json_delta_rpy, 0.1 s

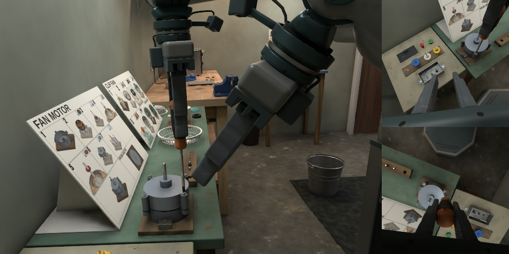R 535 36 233, 0 0 -100, -3 100 0, 32. L 520 221 229, 45 -36 -82, -62 -78 0, 35. Base. Camera 603 570 403, -16 -94 -30, -98 18 -5

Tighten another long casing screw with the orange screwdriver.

{"right": {"position": {"x": -0.1, "y": -0.2, "z": -1.7}, "rotation": {"roll": -0.2, "pitch": -0.1, "yaw": 6.4}, "grip": 0.17}}
